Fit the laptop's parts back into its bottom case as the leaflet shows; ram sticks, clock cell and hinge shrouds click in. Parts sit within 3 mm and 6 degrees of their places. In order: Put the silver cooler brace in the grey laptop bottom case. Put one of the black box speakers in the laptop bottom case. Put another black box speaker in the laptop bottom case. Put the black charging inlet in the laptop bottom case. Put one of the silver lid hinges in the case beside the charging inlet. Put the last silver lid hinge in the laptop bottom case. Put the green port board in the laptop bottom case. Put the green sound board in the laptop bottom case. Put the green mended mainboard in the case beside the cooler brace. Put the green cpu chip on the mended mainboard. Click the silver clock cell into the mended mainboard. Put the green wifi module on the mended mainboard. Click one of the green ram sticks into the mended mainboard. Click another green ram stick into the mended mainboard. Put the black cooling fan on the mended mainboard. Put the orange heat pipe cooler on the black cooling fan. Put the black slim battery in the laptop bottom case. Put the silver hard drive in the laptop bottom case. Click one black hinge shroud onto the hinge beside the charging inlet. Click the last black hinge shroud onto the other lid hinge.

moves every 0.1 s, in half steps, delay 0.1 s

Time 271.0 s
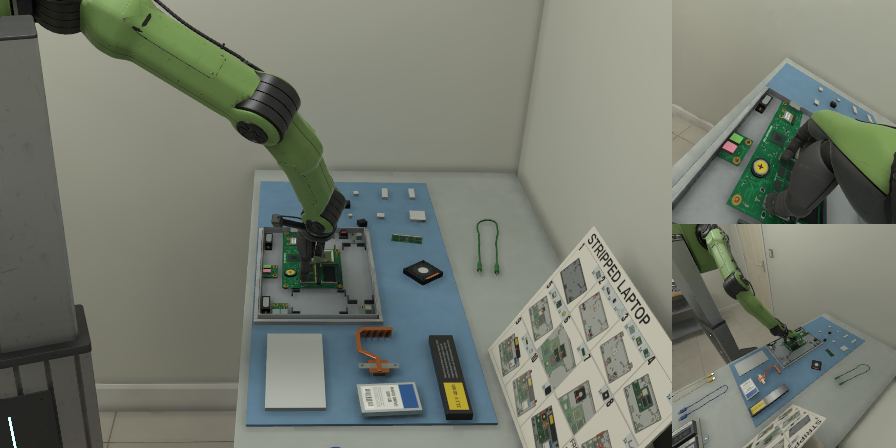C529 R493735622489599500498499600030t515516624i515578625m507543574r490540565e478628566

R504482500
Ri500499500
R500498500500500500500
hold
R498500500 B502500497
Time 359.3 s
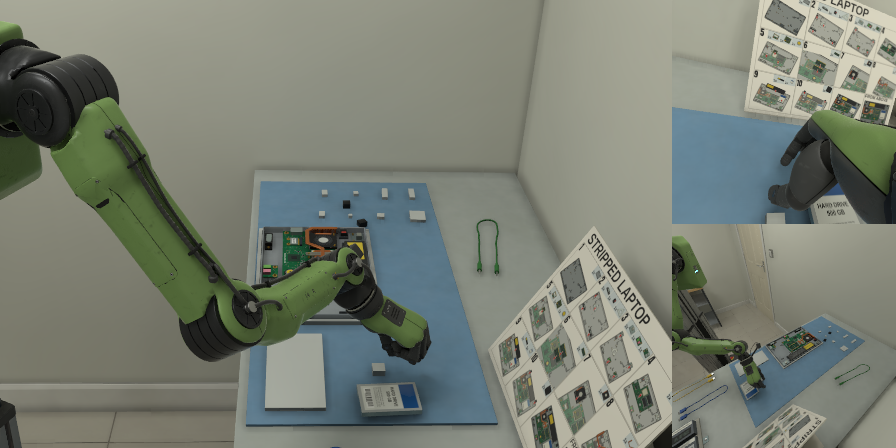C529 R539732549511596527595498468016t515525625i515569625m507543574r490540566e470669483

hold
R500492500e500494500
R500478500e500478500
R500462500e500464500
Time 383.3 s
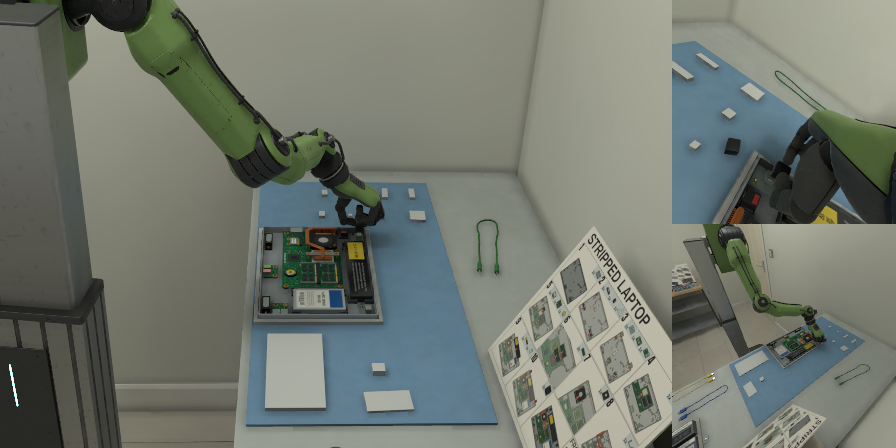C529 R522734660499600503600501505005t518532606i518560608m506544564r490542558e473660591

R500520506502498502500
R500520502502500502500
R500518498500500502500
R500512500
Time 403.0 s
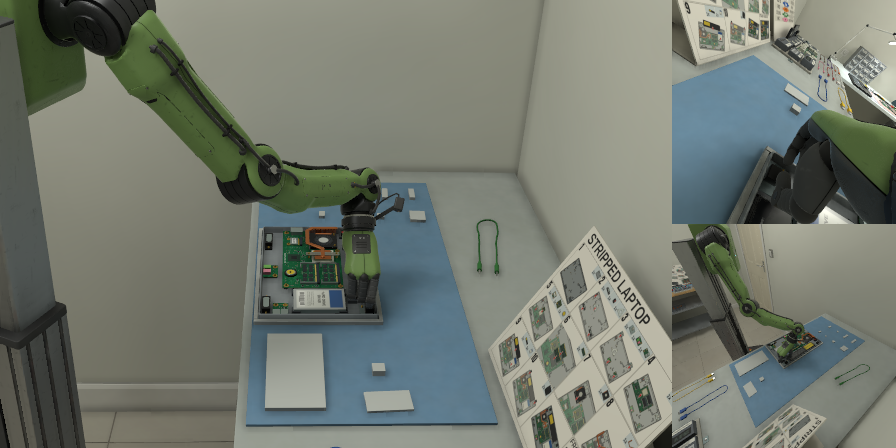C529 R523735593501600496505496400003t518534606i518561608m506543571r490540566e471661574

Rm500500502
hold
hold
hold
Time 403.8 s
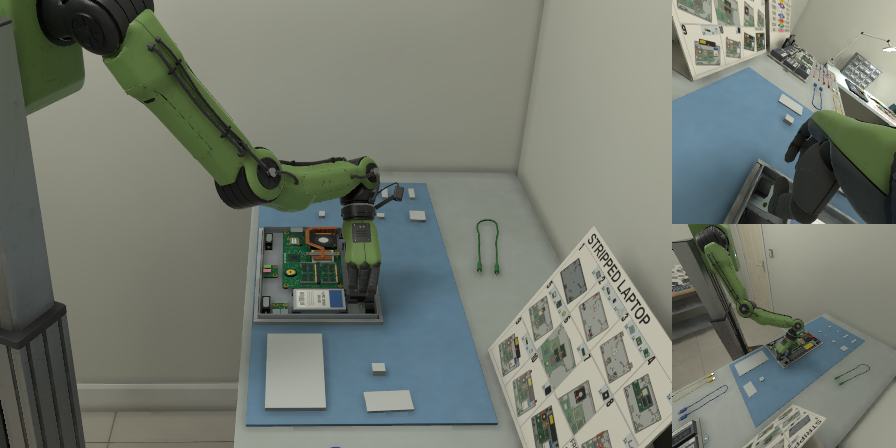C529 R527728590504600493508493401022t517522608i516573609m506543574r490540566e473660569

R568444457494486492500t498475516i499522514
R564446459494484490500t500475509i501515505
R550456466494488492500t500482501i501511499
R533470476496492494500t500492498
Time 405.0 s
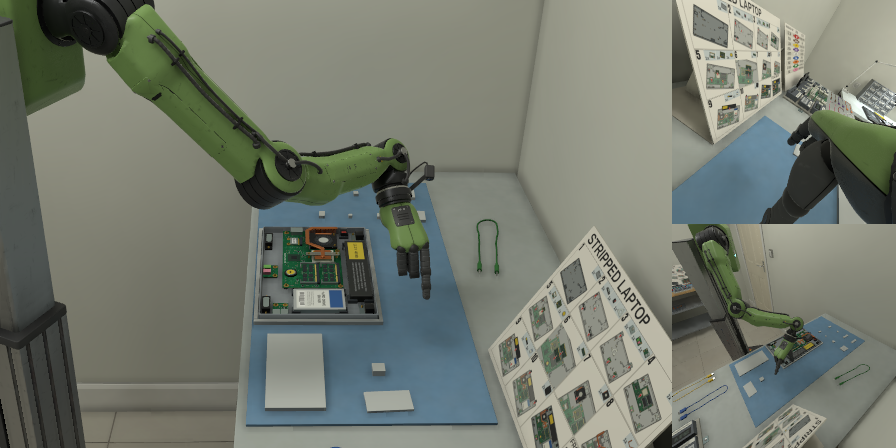C529 R545713579513599489520487403072t515488623i515606624m506543574r490540566e480654560

hold
hold
hold
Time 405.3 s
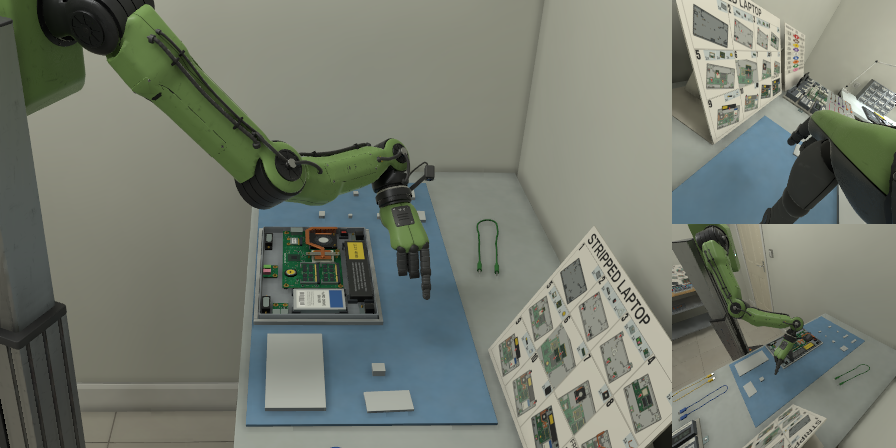C529 R545713579513599489520487403072t515488623i515606624m506543574r490540566e480654560

hold
hold
hold
hold
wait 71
done
